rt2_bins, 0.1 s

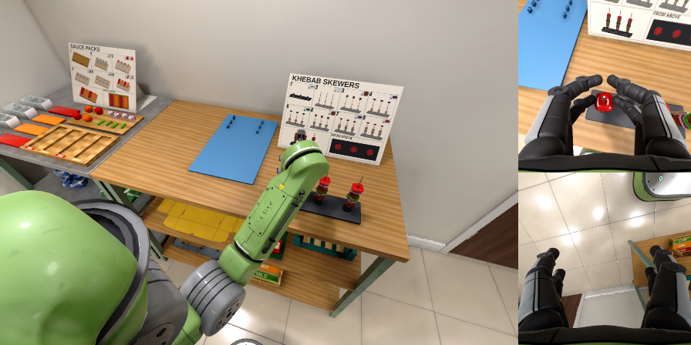R 369 -438 759, 0 0 -100, 0 100 0, 126, tips 18 -74 147, 18 74 147, -18 74 147, -18 -74 147. L 591 175 1005, 66 26 -71, 36 -93 0, 5, tips 18 11 144, 18 -11 144, -18 -21 147, -18 20 147. Base. Head 29 46. Camera 103 38 1488, 61 33 -72, 48 -88 0

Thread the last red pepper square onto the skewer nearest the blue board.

0 128 128 128 128 128 128 0 128 128 128 128 128 128 128 128 128 128 128 128 128 128 128 128 128 128 173 128 134 128 128 124 129 128 123 129 128 133 129 128 128 128 128 128
